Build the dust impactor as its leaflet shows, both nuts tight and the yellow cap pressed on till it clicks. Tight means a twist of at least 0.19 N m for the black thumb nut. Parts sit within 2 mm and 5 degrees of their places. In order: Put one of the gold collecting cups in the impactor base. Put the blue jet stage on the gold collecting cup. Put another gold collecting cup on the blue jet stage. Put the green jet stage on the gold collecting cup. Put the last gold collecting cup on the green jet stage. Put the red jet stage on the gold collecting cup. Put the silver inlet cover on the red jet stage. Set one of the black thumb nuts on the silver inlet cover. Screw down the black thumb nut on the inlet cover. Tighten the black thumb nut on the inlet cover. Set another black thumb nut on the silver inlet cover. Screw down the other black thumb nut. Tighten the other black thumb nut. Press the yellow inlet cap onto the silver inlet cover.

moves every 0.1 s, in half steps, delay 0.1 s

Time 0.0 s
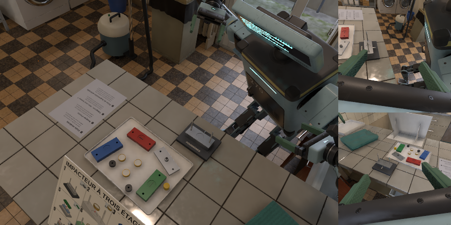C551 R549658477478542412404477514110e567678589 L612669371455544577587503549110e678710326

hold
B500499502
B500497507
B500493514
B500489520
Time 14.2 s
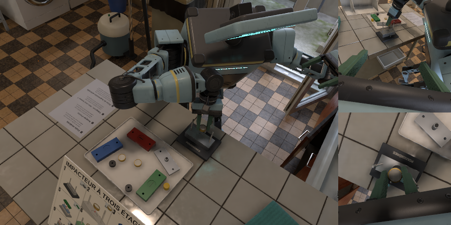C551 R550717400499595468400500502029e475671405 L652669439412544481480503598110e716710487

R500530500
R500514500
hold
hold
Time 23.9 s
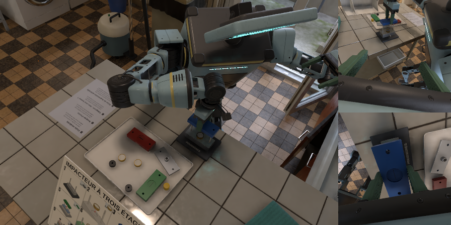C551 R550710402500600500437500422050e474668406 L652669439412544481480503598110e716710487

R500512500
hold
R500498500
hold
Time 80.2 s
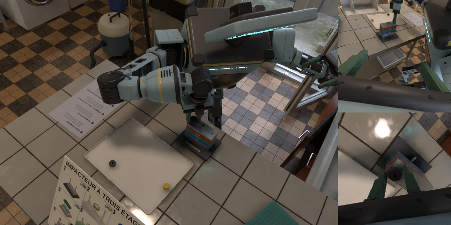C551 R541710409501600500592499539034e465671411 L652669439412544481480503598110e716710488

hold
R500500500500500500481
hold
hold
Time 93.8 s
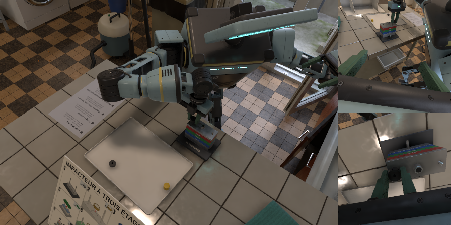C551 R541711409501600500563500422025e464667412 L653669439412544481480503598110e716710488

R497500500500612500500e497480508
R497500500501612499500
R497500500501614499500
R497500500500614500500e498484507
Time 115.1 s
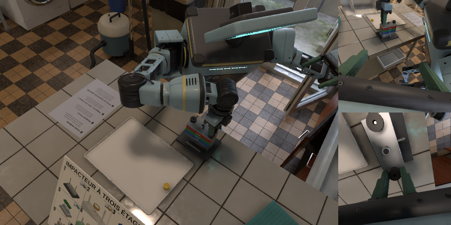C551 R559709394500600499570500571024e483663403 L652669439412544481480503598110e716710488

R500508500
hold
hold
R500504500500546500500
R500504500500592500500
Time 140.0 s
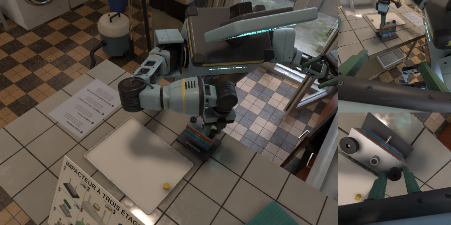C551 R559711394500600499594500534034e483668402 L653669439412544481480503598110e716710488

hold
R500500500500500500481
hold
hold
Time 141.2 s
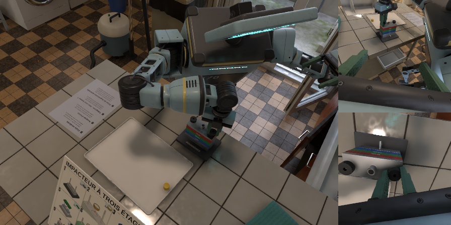C551 R559711394499600500587500451024e483664403 L653669439412544481480503598110e716710488

R499500499499612499500
R499500499499612499500
R499500499499612499500e498480507
R497500500499612499500
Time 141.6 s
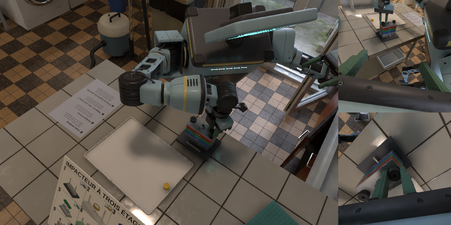C551 R559711394499600500523500403024e483660404 L653669439412544481480503598110e716710488

R497500500499612499500
R497500500499610499500e500480508
R497502500499612499500
R499502501499612499500e501476510
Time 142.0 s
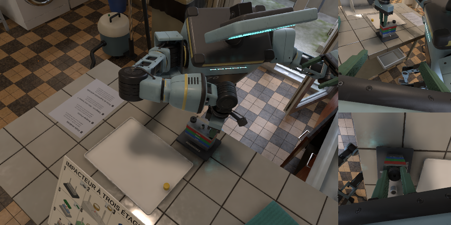C551 R559711394500600500443500418024e483656405 L653669439412544481480503598110e716710488

R499502501500612500500
R499502501500612500500
R499502501500612500500e501476510
R499502501500610500500
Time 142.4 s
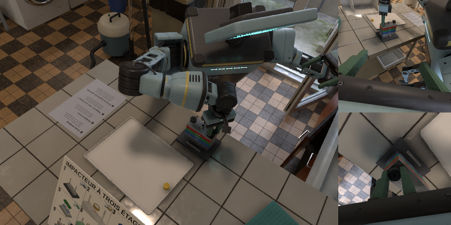C551 R559711394500600500401500487024e483651407 L653669439412544481480503598110e716710488

R499502501499612499500
R499502501499610499500e504474513
R499502501499610499500
R500502503499608499500
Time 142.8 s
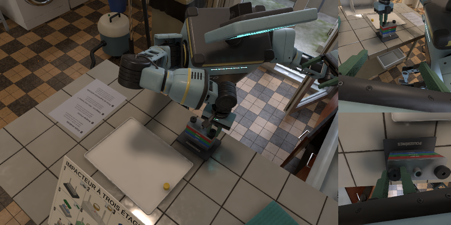C551 R559711394500600500424500565024e484646410 L653669439412544481480503598110e716710488

R501502501500576500500
hold
hold
R500500500500500500500
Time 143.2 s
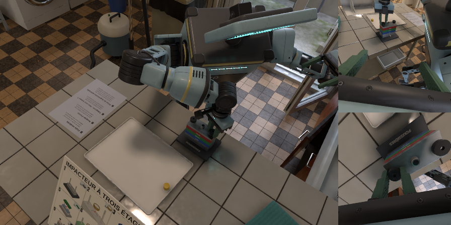C551 R559711394499600500449500586024e485644411 L652669439412544481480503598110e716710488

R500500500499500499510
hold
hold
R500500500
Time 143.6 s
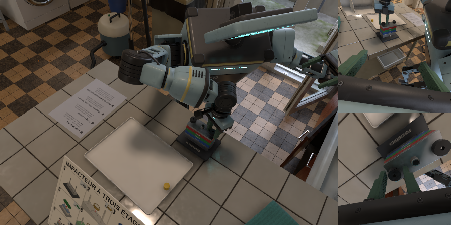C551 R559711394500600499449501586034e484644411 L652669439412544481480503598110e716710488

R500500500500496500500
R500500500501462501500
R500500500501420501500e498514491
R500502500500396500500
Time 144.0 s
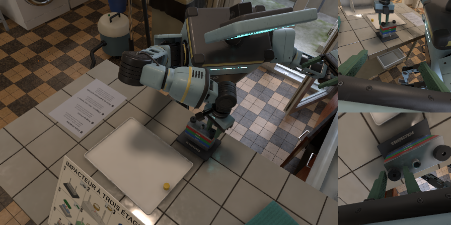C551 R559711394500600500427500568034e484646410 L652669439412544481480503598110e716710488

R500500500500390500500
R500500500500388500500
R500500500499388501500e498520491
R500502500499390501500
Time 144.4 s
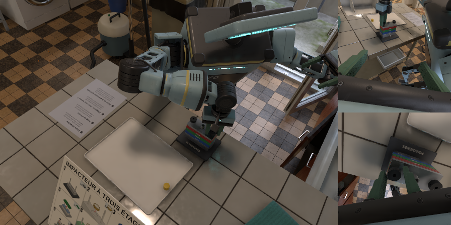C551 R559711394500600499400500491034e483651407 L652669439412544481480503598110e716710488

R500500500501390501500
R500500500501388501500e496520493
R500500500500388500500
R500500500500390500500
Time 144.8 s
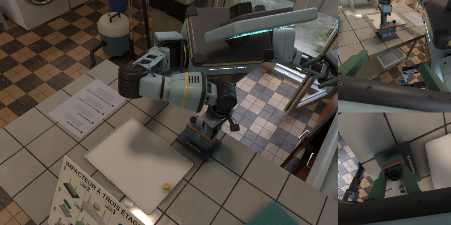C551 R559711394500600500439500420034e483656406 L652669439412544481480503598110e716710488

R500500500500390500500e500516494
R500500500500390500500
R500500500499390501500
R500500500500388503500
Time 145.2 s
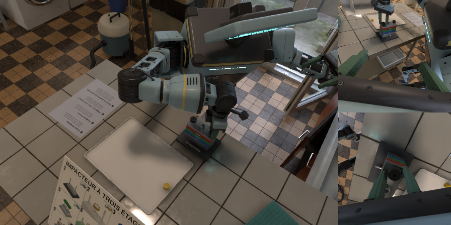C551 R559711394500600499518499402034e482660404 L652669439412544481480503598110e716710488

R500500500501388501500e503514494
R500500500500390500500
R500500500500390500500
R500500500499388501500e503516494
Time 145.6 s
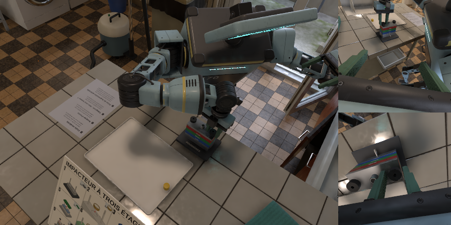C551 R559711394500600499584500446034e483664403 L652669439412544481480503598110e716710488

R500502500500392503500
R500500500501426501500
hold
R500500500500494500500
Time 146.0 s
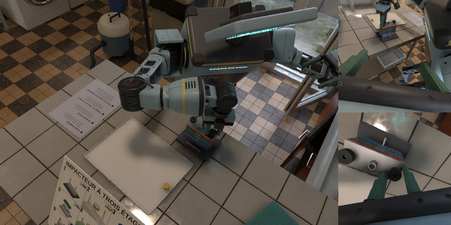C551 R559711394500600500600500498034e483666402 L652669439412544481480503598110e716710488

R500500500500500500481
R500500500
hold
hold
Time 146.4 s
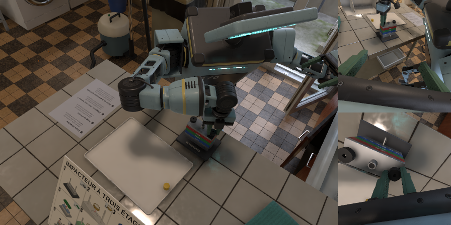C551 R559711394500600500600500498024e483666402 L653669439412544481480503598110e716710488

R500500500500504500500
R500500500500538500500
R500500500500582500500e497482506
R500500500500604500500
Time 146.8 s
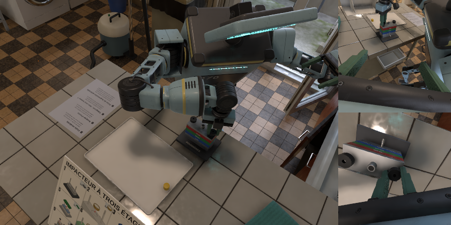C551 R559711394500600500595500469024e483665403 L652669439412544481480503598110e716710488

R500500500500610500500
R500500500499610499500e497484506
R500500500499612499500
R500500500499612499500e498480507
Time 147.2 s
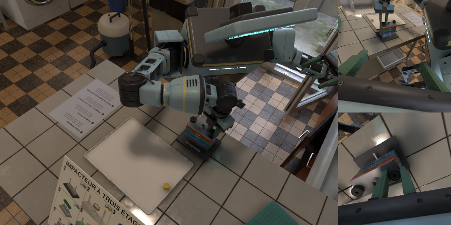C551 R559711394499600500541500409024e483661404 L653669439412544481480503598110e716710488

R500500500499612499500
R500500500499610499500e495476510
R500500500499610499500
R500500500499612499500
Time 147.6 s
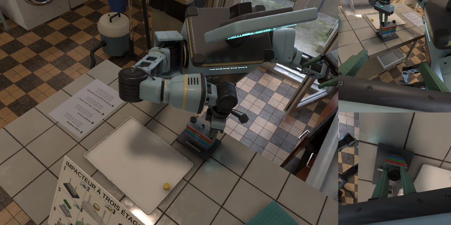C551 R559711394500600500461500408024e483657405 L652669439412544481480503598110e716710488

R499500501499612499500
R499500501499612499500e501476510
R499500501500612500500
R500500500500612500500
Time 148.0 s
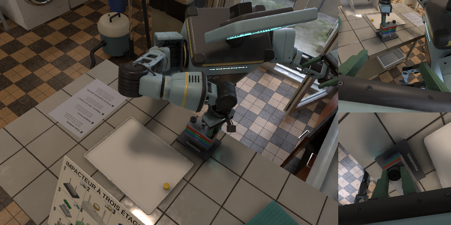C551 R559711395500600500406500466026e483653407 L652669439412544481480503598110e716710488

R500500497500614500500e504476510
R499500499499614499500
R500500500499614501500
R499500499500614500500e508472512
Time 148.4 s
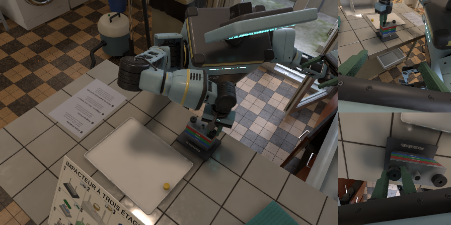C551 R559711395500600500412500547025e484648409 L653669439412544481480503598110e716710488

R499500499499610499500
R500500500500576500500
hold
hold
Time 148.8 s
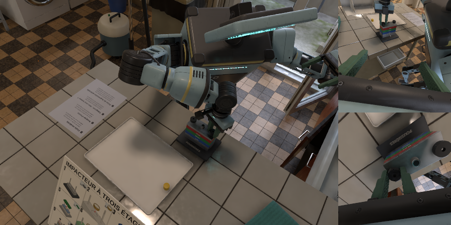C551 R559711394499600500448500586025e485644411 L653669439412544481480503598110e716710488

hold
R499500501500502500513
hold
R500500500
hold
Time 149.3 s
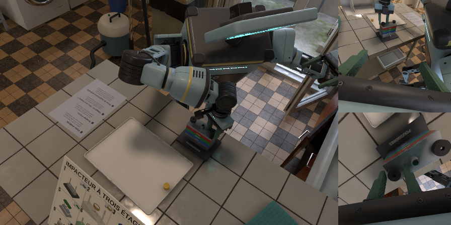C551 R559711394499600500449500586037e485644411 L652669439412544481480503598110e716710488

R499490499500496500500
R496466496499484501500e494500503
R482454484496468504500e486512499
R458470460494448508500e473522500
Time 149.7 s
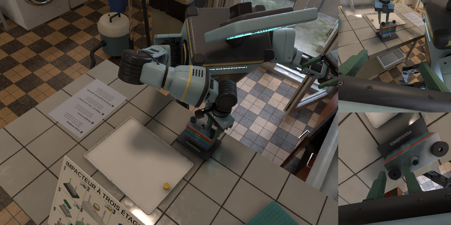C551 R558706393499600498442501581037e483645411 L653669439412544481480503598110e716710488

R439494439491434508500e460528504
R431512430488426508500e453532508
R430526429487426509500e450534510
R431538430487426506500
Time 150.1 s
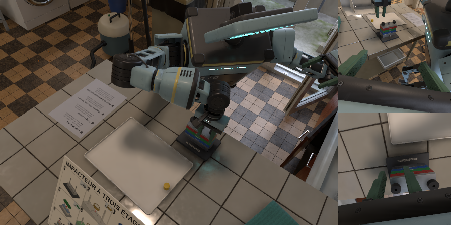C551 R545706380496599490410501544037e474652412 L652669439412544481480503598110e716710488

R434544430487428504500
R436548429486426502500
R437550430484424501500
R438550432485424498500e449546527
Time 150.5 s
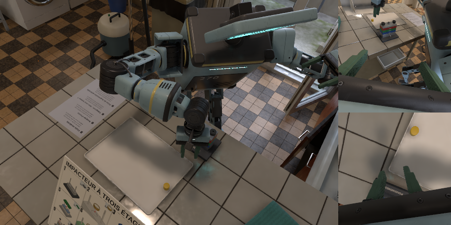C551 R531716365502598480401500490037e462663416 L652669439412544481480503598110e716710488

R442546436485428495500
R448542442486434494500
R457536453489446494500
R472524469493464495500
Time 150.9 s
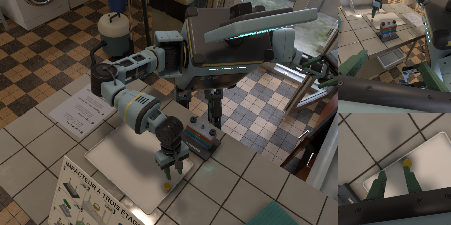C551 R519726352518595475418500442037e454672420 L652669439412544481480503598110e716710488

R485512484496480498500
R495504494
R499500499500498500500
hold
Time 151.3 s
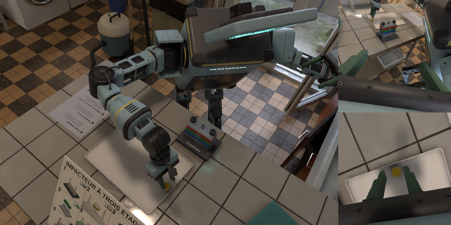C551 R516728349523594476427500432037e453673421 L652669439412544481480503598110e716710488

hold
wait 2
R503500500
hold
hold
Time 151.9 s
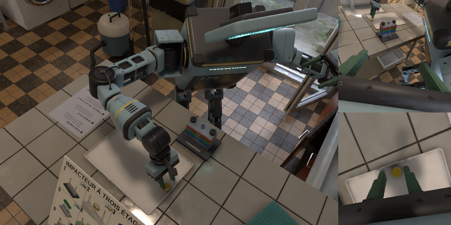C551 R516728349523594476427500432037e453673420 L652669439412544481480503598110e716710488

hold
R500520500
R497538500
R497542500
R499532499
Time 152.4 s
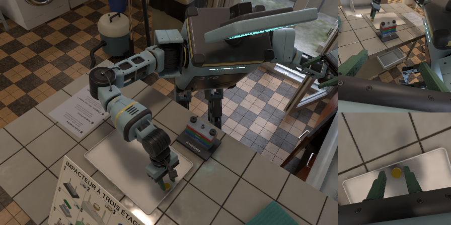C551 R516734349523594476427500432037e453676420 L652669439412544481480503598110e716710488

R500524500
R500516500
Re500496500
hold
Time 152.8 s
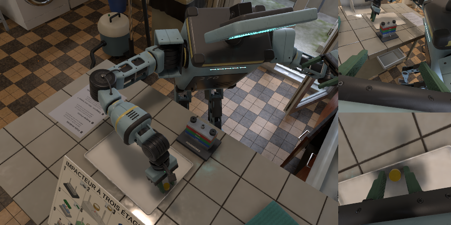C551 R516738349523594476427500432037e453677420 L652669439412544481480503598110e716710488

hold
hold
R500500500500500500474
hold
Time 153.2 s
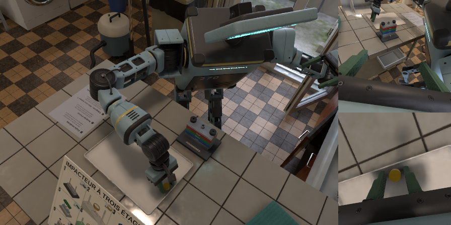C551 R516738349523594476427500432034e453676420 L652669439412544481480503598110e716710488

hold
hold
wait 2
R500488500
R500464500
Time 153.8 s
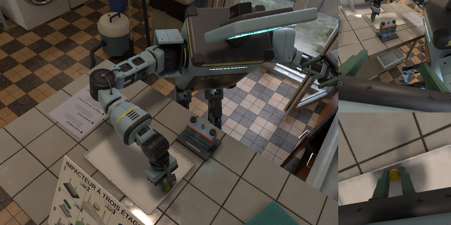C551 R516738349523594476427500432022e453676420 L652669439412544481480503598110e716710488

R507442507500506500500
R514428522500520500500
R526428538500530500500
R540440556501532501500
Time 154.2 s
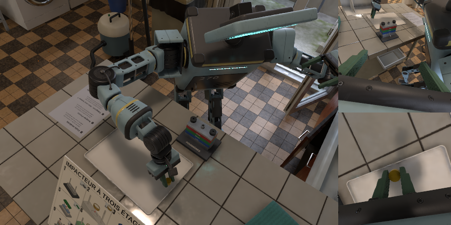C551 R518725352520594473420500439022e453671422 L652669439412544481480503598110e716710488

R548450568501532501500e506466503
R549454569500534500500e511460501
R550454570500534500500
R550454570503534500500
